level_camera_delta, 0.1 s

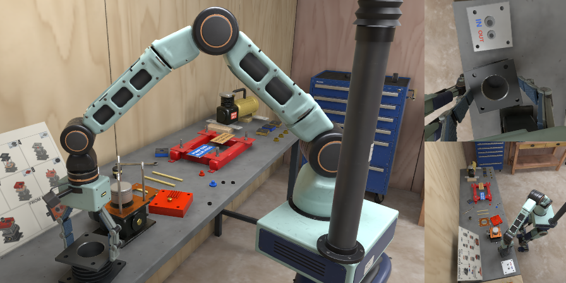R -275 535 725, 0 100 0, -95 0 32, 111. Base. Camera 605, 1 34 94, 100 -2 0

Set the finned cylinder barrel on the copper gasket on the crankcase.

R500490500500500500489 B500500500
